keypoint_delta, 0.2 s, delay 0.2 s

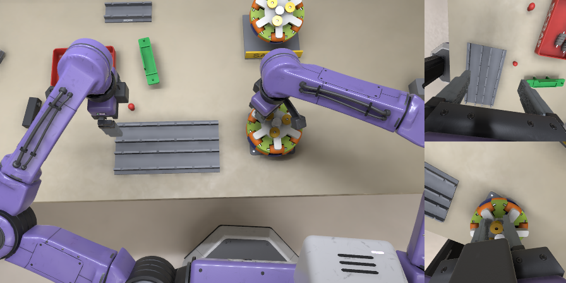R 134 864 334, 0 100 0, 74 0 67, 32. L -216 786 306, 0 100 0, -3 0 100, 94. Base. Camera 963, 0 96 29, 100 0 0

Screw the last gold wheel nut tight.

R497501494541500482458500515 L500500500 B500500500
